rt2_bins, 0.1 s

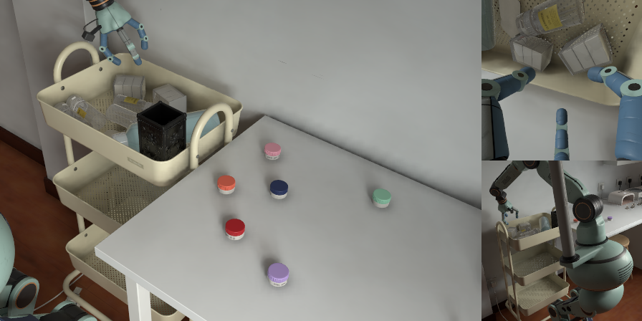R 594 76 97, 21 -36 -91, 56 81 -19, 78, tips 0 -47 146, 40 23 146, -40 23 146. Base. Camera -433 -831 821, 69 37 -62, 52 -85 6

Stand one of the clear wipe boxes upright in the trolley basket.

0 129 126 120 139 120 97 114 128 128 128 128 128 128 128 128 128 128 128 128
